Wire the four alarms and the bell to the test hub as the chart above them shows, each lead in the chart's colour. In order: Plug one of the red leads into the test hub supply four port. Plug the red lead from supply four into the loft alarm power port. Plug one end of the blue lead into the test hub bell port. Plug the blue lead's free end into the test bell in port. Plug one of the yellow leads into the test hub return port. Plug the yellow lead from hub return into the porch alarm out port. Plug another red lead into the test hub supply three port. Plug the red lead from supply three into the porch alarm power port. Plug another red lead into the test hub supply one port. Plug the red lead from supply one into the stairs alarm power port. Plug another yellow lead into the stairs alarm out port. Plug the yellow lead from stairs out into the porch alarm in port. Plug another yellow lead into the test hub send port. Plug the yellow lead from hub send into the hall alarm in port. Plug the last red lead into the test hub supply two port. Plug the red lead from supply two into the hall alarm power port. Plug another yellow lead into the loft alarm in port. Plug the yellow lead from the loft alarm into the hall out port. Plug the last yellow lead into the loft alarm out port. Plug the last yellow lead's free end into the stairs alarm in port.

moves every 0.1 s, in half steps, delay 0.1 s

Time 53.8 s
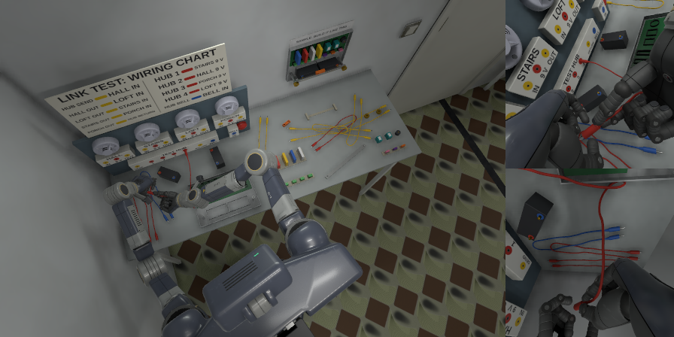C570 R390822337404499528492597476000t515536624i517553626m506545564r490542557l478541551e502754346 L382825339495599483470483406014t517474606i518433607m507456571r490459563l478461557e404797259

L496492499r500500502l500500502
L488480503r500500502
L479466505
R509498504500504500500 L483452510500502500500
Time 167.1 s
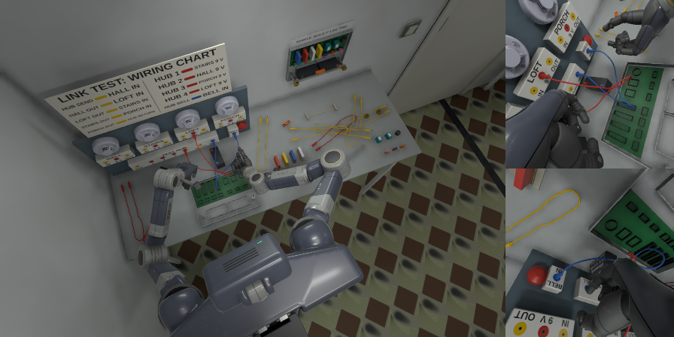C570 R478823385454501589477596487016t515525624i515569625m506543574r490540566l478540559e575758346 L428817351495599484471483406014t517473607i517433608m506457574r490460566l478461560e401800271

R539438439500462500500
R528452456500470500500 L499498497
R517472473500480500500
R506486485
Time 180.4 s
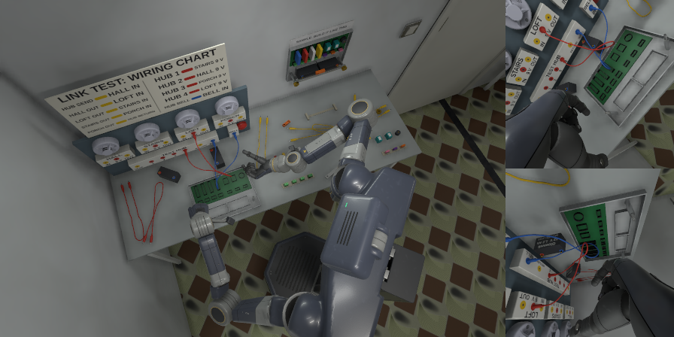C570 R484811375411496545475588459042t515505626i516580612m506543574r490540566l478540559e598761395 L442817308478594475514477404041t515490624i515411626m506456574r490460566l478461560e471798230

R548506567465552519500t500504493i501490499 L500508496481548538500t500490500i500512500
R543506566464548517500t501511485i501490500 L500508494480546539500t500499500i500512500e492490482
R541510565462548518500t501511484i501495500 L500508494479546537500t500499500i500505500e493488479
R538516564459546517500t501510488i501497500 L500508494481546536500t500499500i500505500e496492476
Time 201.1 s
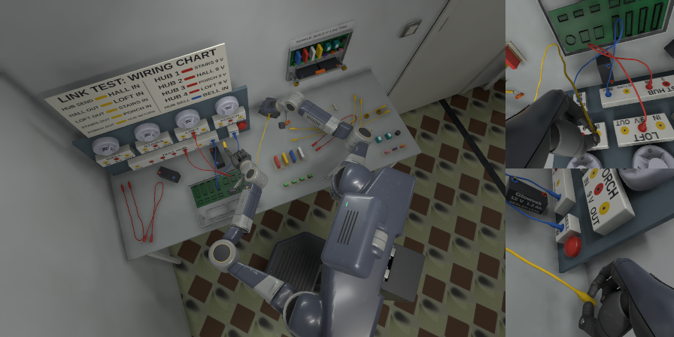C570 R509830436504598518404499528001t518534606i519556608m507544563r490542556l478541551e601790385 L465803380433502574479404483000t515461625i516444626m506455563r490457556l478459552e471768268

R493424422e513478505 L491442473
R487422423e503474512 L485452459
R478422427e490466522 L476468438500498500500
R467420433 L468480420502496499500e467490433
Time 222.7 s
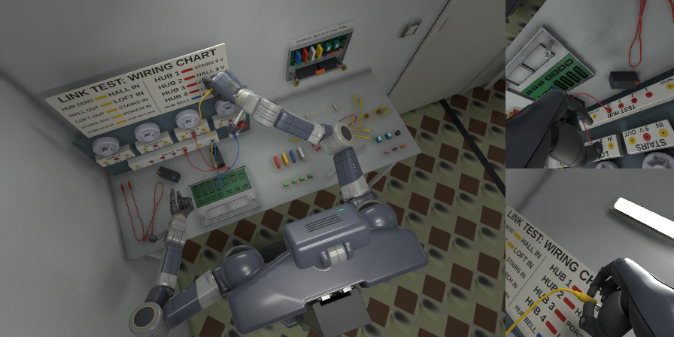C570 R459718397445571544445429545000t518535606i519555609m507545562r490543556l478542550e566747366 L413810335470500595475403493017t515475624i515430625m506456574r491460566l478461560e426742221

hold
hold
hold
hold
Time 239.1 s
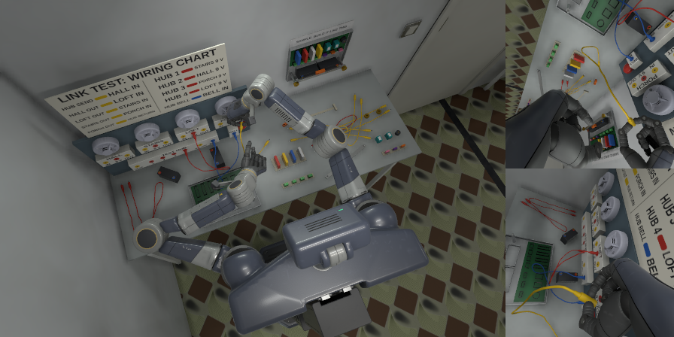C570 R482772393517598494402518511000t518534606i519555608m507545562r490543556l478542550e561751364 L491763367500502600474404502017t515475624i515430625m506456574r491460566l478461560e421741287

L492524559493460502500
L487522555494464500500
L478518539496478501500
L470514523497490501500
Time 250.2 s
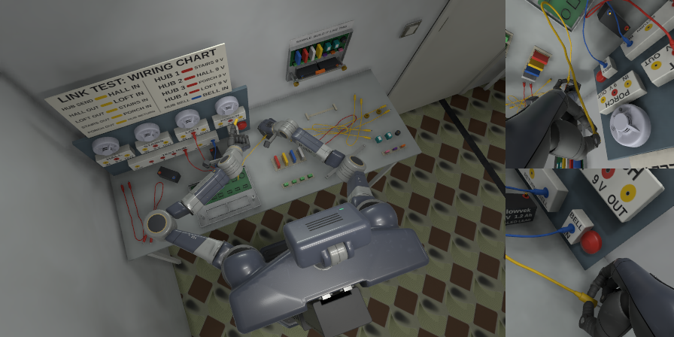C570 R506843419500600501428500569000t518535606i519555609m507544564r490541557l478541552e590795358 L471786394491500600474403498000t516463624i517446626m506455563r490458557l478459552e420755288

R493392489 L413516464500494500500
R493392489m500501499r500501499 L402506460500494500500
R491394488500498500500e491450524 L400502460500494500500
R486398484499494497500e485446524 L401502462500494500500
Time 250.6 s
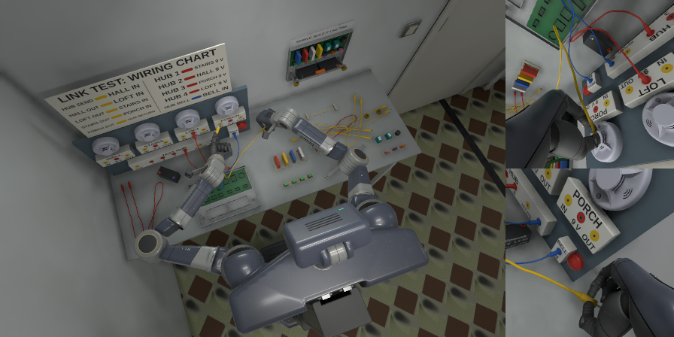C570 R504819417500600500428500569000t518535606i519555609m507545563r490542556l478541551e590786363 L450789386486500599474403497000t516463624i517446626m506455563r490458557l478459552e415754270

R477410475498484495500e474448520 L416500468500494500500
R462426459496470492500e462450516 L442500477500496500500
R448438445495458490500 L468500488
R438448435493450489500 L489498496500498500500
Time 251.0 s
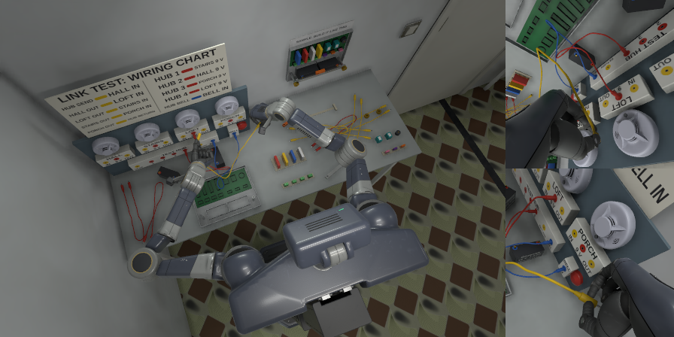C570 R497804410505600499417504556000t518535606i519555609m507545563r490542556l478541551e586778366 L436789381483500599474404496000t516463624i517446626m506455563r490458557l478459552e414752260

R435454432491446488500 L501498498
R439454433494448487500
R450460444495458490500
R466474460496470494500
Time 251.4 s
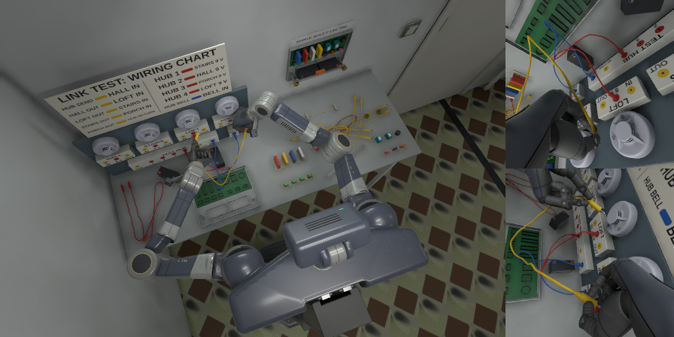C570 R482793395516599498403516517000t518535606i519555609m507545563r490542556l478541551e566765366 L435789381483500599474404496000t516463624i517446626m506455563r490458557l478459552e414752259

R483486477497482497500
hold
hold
hold
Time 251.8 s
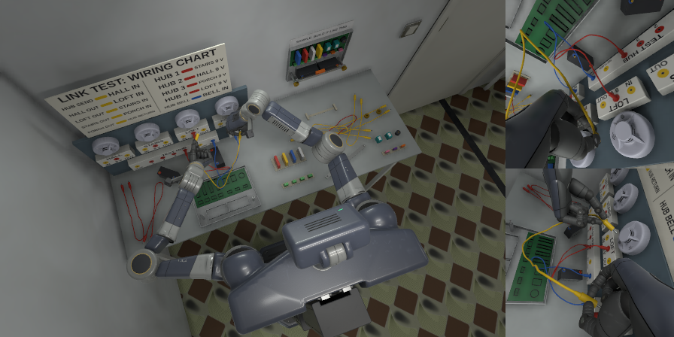C570 R479791392518598498402518509000t518535606i519555609m507545563r490542556l478541551e562763365 L435789381483500599474404496000t516463624i517446626m506455563r490458557l478459552e414752260

hold
hold
hold
hold
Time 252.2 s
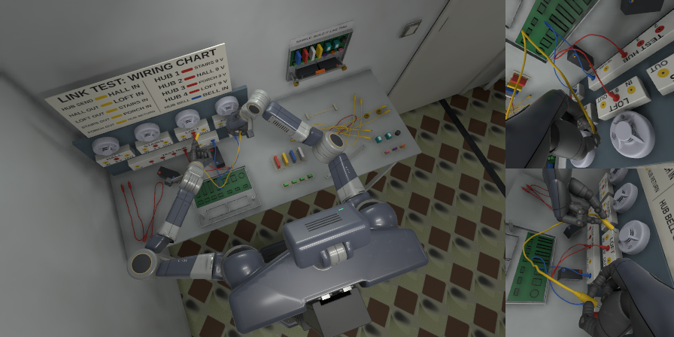C570 R479791392518598498402518509000t518535606i519555609m507545563r490542556l478541551e562763365 L435789381483500599474404496000t516463624i517446626m506455563r490458557l478459552e414752259

hold
R504514499 L501508496500496494500
R505532498 L498520495500492483500
R503556497e509528499 L493536491501486467500
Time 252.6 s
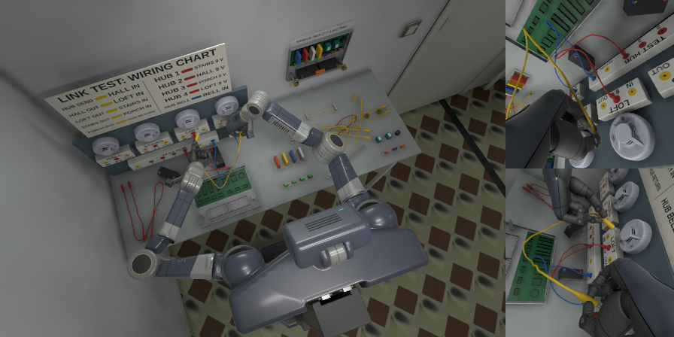C570 R480795392518598498402518509000t518535606i519555609m507545563r490542556l478541551e563766364 L434792381480501598468405495000t516463624i517446626m506455563r490458557l478459552e414754259

R503578499e511536498 L490550488504478455500
R503594499 L488560485504474448500
R503598499 L488562485503474446500e509566480
R503594499 L488562487503474444500e513562481
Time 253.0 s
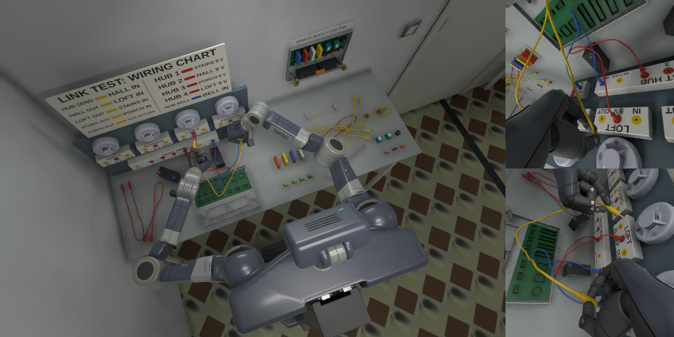C570 R479814392518598498402518509000t518535606i519555609m507545563r490542556l478541551e565776363 L431805378464510593437424484000t516463624i517446626m506455563r490458557l478459552e415769254

R503586499 L486562486503474444500e516562478
R503564497 L488562487504474446500e520562480
R503540497 L487560489504476448500e523562483
R503518499 L488560493504478455500e524560492
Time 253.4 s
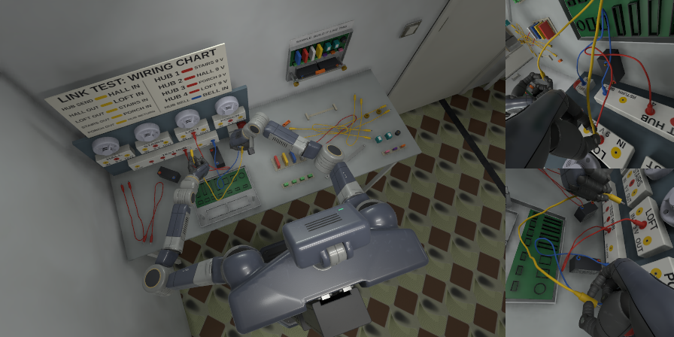C570 R479829392518598498402518509000t518535606i519555609m507545563r490542556l478541551e566782361 L427820376454525585416457467000t516463624i517446626m506455563r490458557l478459552e420783249

L489558500502484465500
L491558512501490479500
L494556521501496492500
L497554526
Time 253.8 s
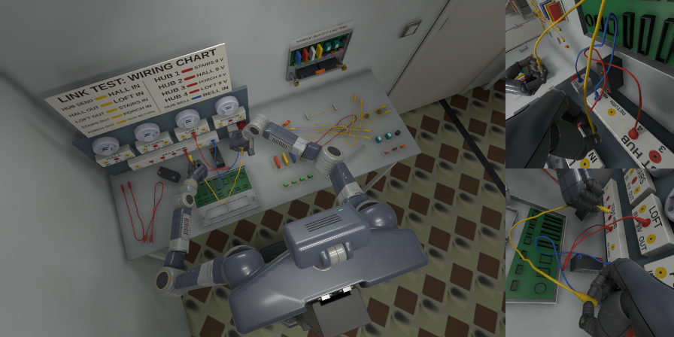C570 R479830392518598498402518509000t518535606i519555609m507545563r490542556l478541551e566783361 L424832377452533581413473460000t516463624i517446625m506455563r490458557l478459552e424792249

L499552527
R503498497 L508544524
L520534522e512516532
L529526521
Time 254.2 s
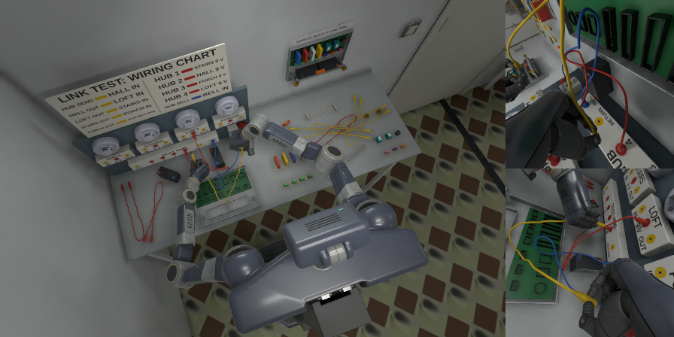C570 R479830392518598498402518509000t518535606i519555609m507545563r490542556l478541551e566783361 L424843383452533582413473460000t516463624i517446625m506455563r490458557l478459552e430802256

L535520521
L537518520
Rt501513494i503486490r500501499 L534516517
L528510512
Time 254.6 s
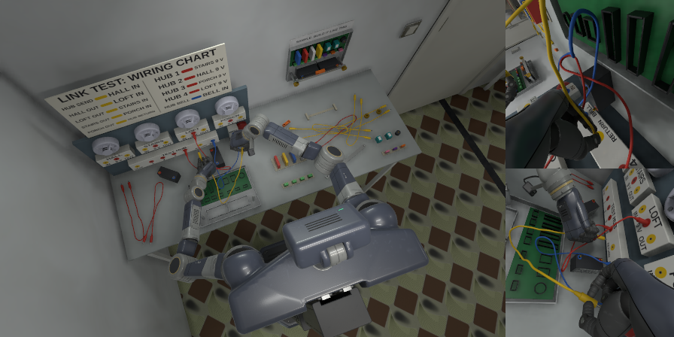C570 R479830392518598498402518509000t518535606i519555609m507545563r490542556l478541551e566783361 L432848389452533581413473460000t516463624i517446625m506455563r490458557l478459552e431804263

L519504507e496492518
L509500503e495492513
L504498499e500500506
hold
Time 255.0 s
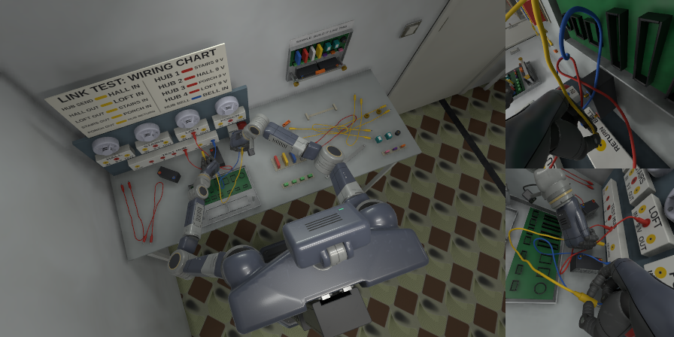C570 R479830392518598498402518509000t518535606i519555609m507545563r490543556l478541551e566783361 L434849390452533582413473460000t516463624i517446625m506455563r490458557l478459552e431803264

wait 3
R504498499 L504498499
hold
L504496499
hold
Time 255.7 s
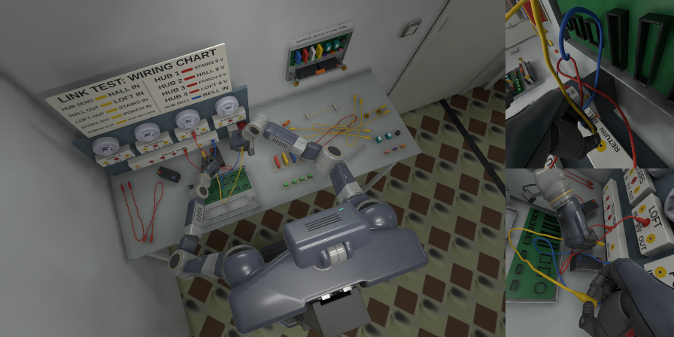C570 R479830392518598498402518509000t518535607i519555609m507545563r490543556l478541551e566783361 L434849390452533581413473460000t516463624i517446625m506455563r490458557l478459552e431803264

hold
hold
L499498502502502501500
L497498508504506501500
L494498511505510504500
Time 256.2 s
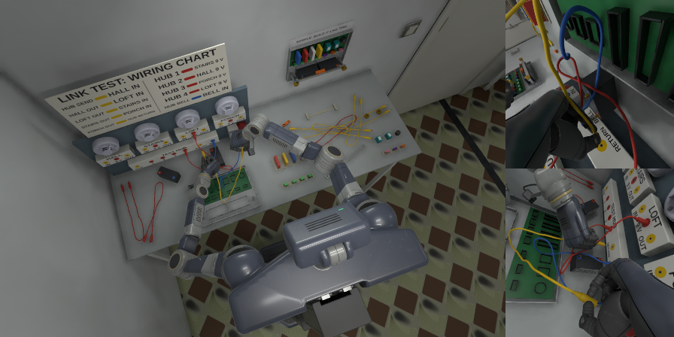C570 R479830392518598498402518509000t518535607i519555609m507545563r490543556l478541551e566783361 L434849390453532582412473460000t516463624i517446625m506455563r490458557l478459552e432804264

L493498512507510505500
L493498512506508502500
L496498511504504501500
L497498509
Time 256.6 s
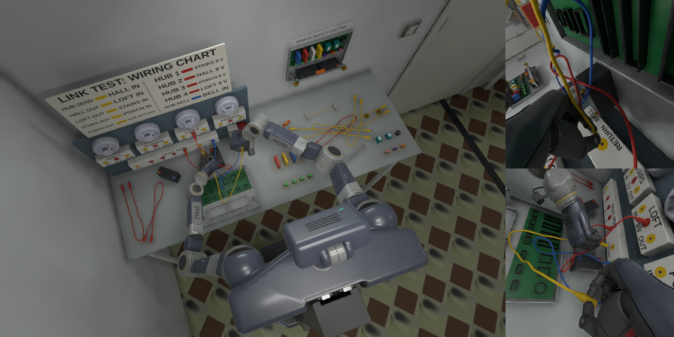C570 R479830392518598498402518509000t518535607i519555609m507545563r490543556l478541551e566783361 L432849394458528587410473465000t516463624i517446625m506455563r490458557l478459552e438810267

L499498508
L500496506
L501498503
R503498499 L499498502
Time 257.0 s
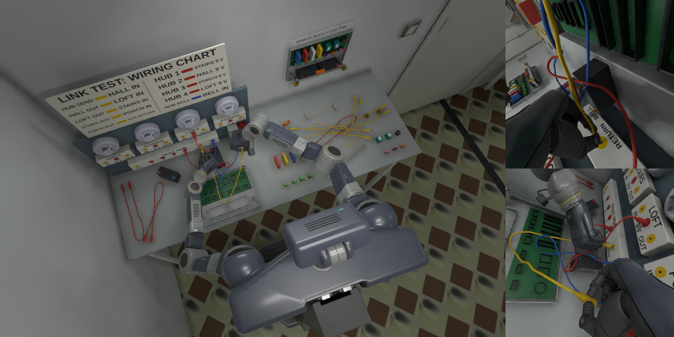C570 R479830392518598498402518509000t518535607i519555609m507545563r490543556l478541551e566783361 L432849395458527587410473465000t516463624i517446625m506455563r490458557l478459552e438810268

hold
hold
L503498499
L504496495
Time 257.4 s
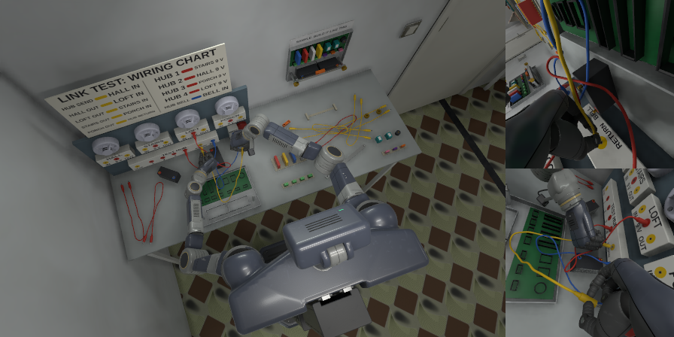C570 R479830392518598498402518509000t518535607i519555609m507545563r490543556l478541551e566783361 L432849396458527587410473465000t516463624i517446625m506455563r490458557l478459552e439811268

L505496493498498499500
L506498494496496499500
L506496496494494498500e477476505
L503494497494492498500
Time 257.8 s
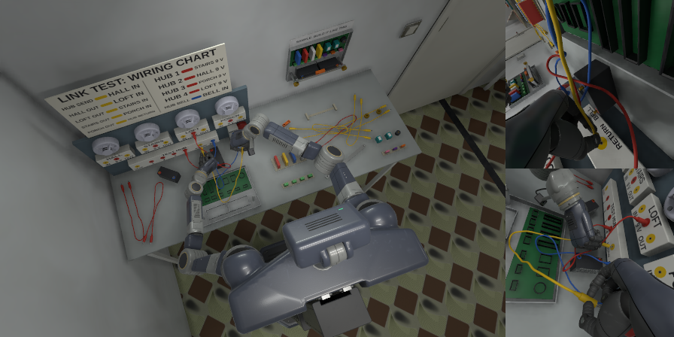C570 R479830392518598498402518509000t518535607i519555609m507545563r490543556l478541551e566783361 L432849395457529585411473464000t516463624i517446625m506455563r490458557l478459552e436808268

L502494501494492498500
L503496503494494498500
L502496505496496499500
L502498507
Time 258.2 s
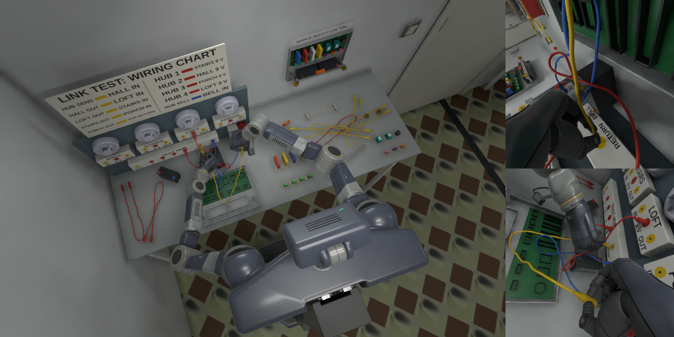C570 R479830392518598498402518509000t518535607i519555609m507545563r490543556l478541551e566783361 L432849395453533582412473460000t516463624i517446625m506455563r490458557l478459552e431802270

L500498506
L501498504
hold
hold
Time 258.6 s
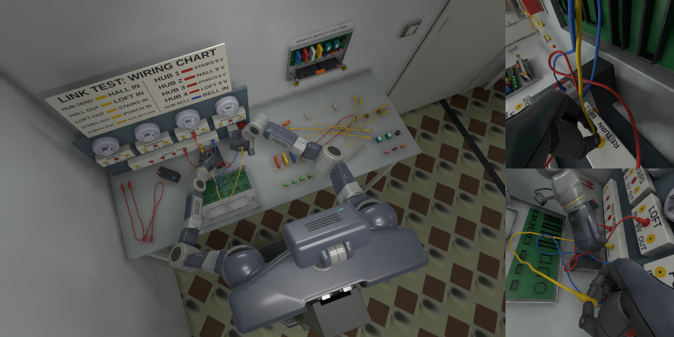C570 R479830392518598498402518509000t518535607i519555609m507545563r490543556l478541551e566783361 L432849396453534581412473460000t516463624i517446625m506455563r490458557l478459552e432803271

hold
L501496504
L499496508
L495496513
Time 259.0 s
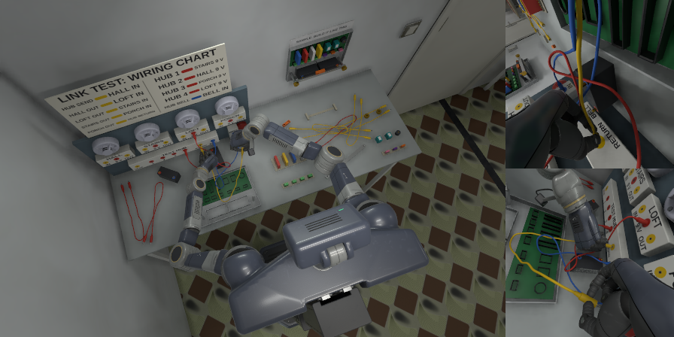C570 R479830392518598498402518509000t518535607i519555609m507545563r490543556l478541551e566783361 L432849397453534581412473460000t516463624i517446625m506455563r490458557l478459552e432803272

L494496517
L495496519
L491496520
L491496518
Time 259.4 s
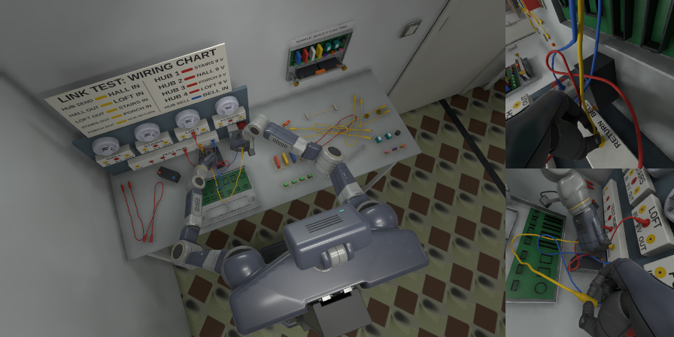C570 R480830392517598498402518509000t518535607i519555609m507545563r490543556l478541551e566783361 L431849399453534581412473461000t517464625i517448625m506455563r490458557l478459552e433803274

L489496519
Lm500501501
Rt502512494i503486489 L493498514
hold
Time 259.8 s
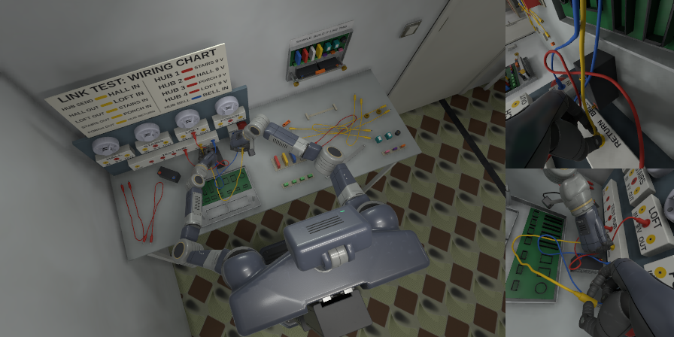C570 R479830392517598498402518509000t518535607i519555609m507545563r490543556l478541551e566783361 L431849400453534581412473461000t517465625i517448625m506456564r490458557l478459552e433803276

hold
hold
hold
L497498503
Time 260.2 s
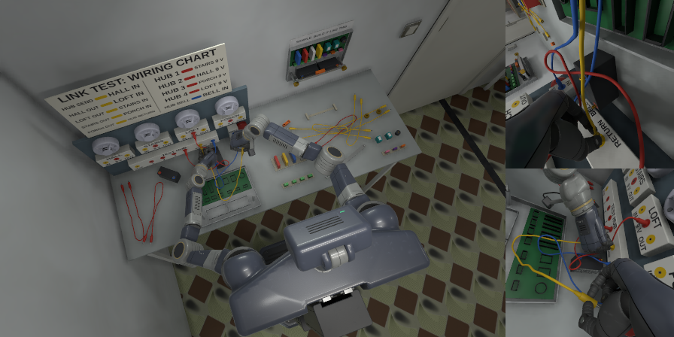C570 R480830392517598498402518509000t518535606i519555608m507545563r490543556l478541551e566783361 L431849400453534581412473461000t517465625i517448625m506456564r490458557l478459552e433803276

L499498496
L500500494
L503498492e494496498
L502498494
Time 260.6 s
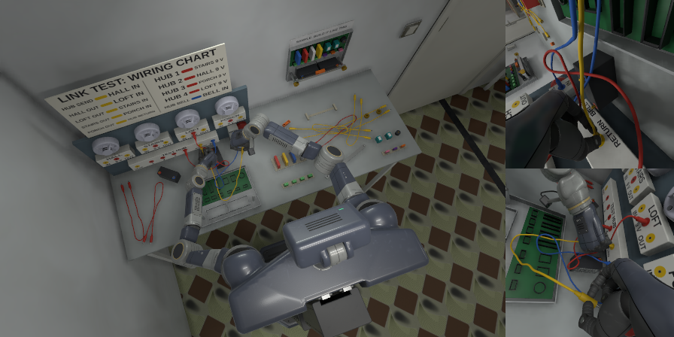C570 R479830393518598498402518509000t518535606i519555608m507545563r490543556l478541551e566783361 L431849400453534581412473460000t516464625i517447625m506456564r490458557l478459552e433803274

hold
Lt500492498i501507498r500499500l500499500
Lt500494498i501505498
L503498497t500495499i500504499m500500501r500500501l500500501
Lt500499499i500500499m500500502r500500502l501501502
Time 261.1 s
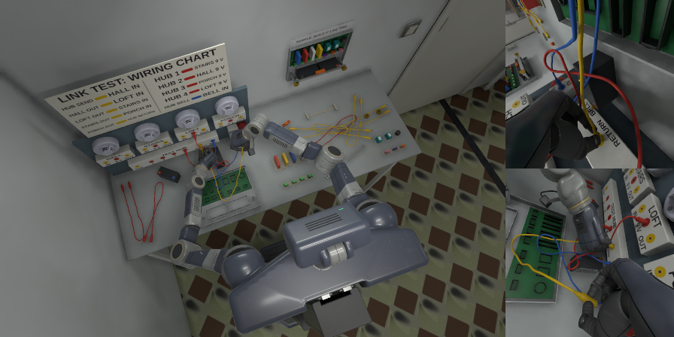C570 R479830392518598498402518509000t518535606i519555608m507545563r490543556l478541551e566783361 L430849399453534581412473460000t515464625i516446626m506456565r490458557l478459552e432803274

Lt500506500i499492500m500500504r501503504l501501503
Lt500510500i499487500m500500508r500501504l501502506
Lt500510500i499486500m500501507r500501503l500501503
Li499488500m500500506r500500502
Li499491500m500500504r500500502l500500502
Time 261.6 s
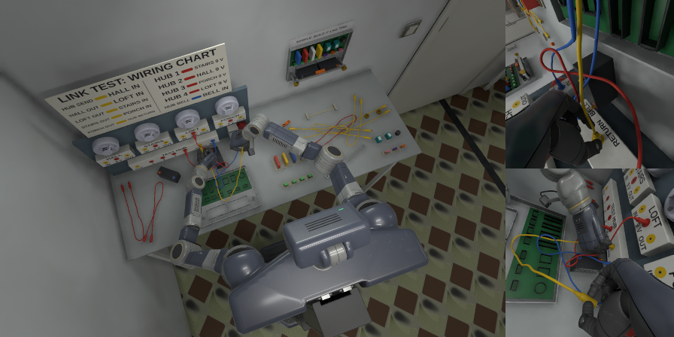C570 R479830392518598498402518509000t518535606i519555608m507545563r490543556l478541551e566783361 L430849399453534581412473460013t515473625i516434625m506456573r490459562l478461557e432803273

Lr500500502
Li499496500r500500502
L507496492m499501500r500500502l501500501
L511492483i500499500r500500502
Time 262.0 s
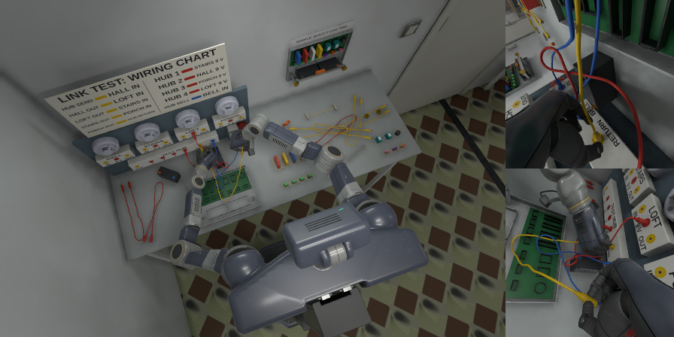C570 R479830392518598498402518509000t518535606i519555608m507545563r490543556l478541551e566783361 L430849399453534581412473460018t515475624i515429625m506456576r490459564l478461559e432803273

L512486468i500499500m499501499
L510480455i499500500
L501472445i499501500m500500498e469466455
L492462440e470462449
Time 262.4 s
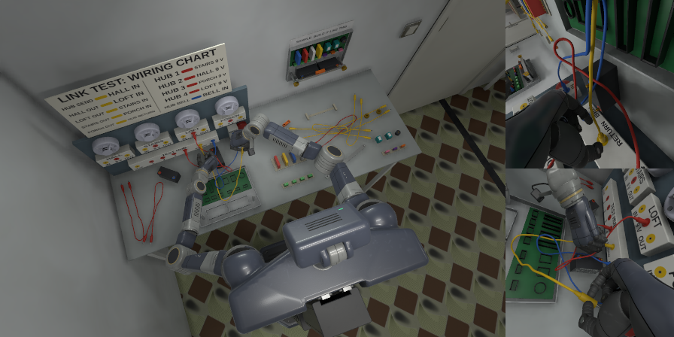C570 R479830392518598498402518509000t518535606i519555608m507545563r490543556l478541551e566783361 L432846391453534581412473460018t515475624i515429625m506457576r490459566l479461559e427797264

L489454436i500502500
L493446436
L505436432i500502500
L519428428499500502500
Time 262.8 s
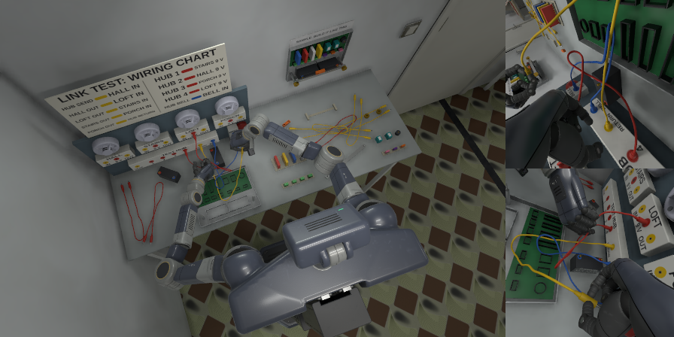C570 R479830392518598498402518509000t518535606i519555608m507545563r490543556l478541551e566783361 L430835377452534581412473460017t515475624i515430625m506457574r490459566l479461559e421788250

L535426438499504508500
L547426451500508519500i500501500
L563428474499514532500
L577432492498520542500
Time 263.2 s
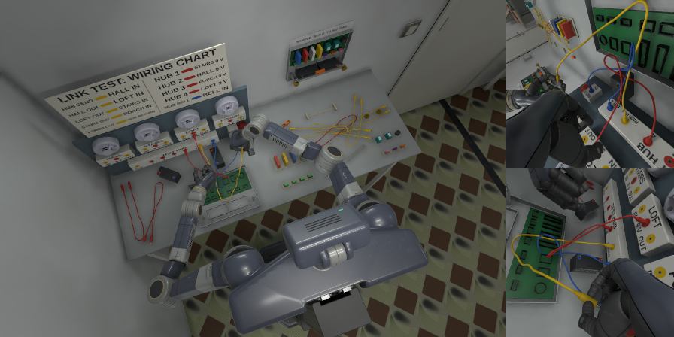C570 R479830392518598498402518509000t518535606i519555608m507545563r490543556l478541551e566783361 L437821365453531583413466463016t515475624i515431625m506457574r490459566l479461559e422785240

L583436500498522548500
L584440503497522550500
L589458502498524552500
R503498499 L593482502497526554500
